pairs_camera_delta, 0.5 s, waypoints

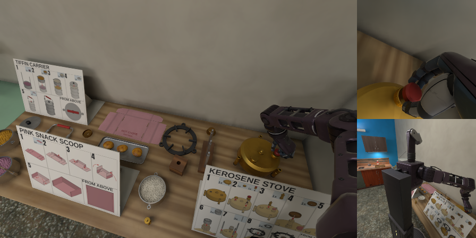R 419 138 696, 1 63 78, 79 48 -39, 26, tips 11 19 105, 21 57 106, 5 57 105, -8 35 48, -18 34 44. Base. Camera 757, 0 -62 -78

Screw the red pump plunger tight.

position x=+0 y=-1 z=+1 rotation rx=+0.1 ry=-27.3 rz=-33.5 grip=+10 thumb thumb_x=+1 thumb_y=-4 thumb_z=+0 index index_x=-1 index_y=+8 index_z=-1 middle middle_x=+0 middle_y=+6 middle_z=+0 ring ring_x=+0 ring_y=+0 ring_z=+5 little little_x=+1 little_y=-1 little_z=+4 | base forward=+0 left=+0 turn_left=+0.0
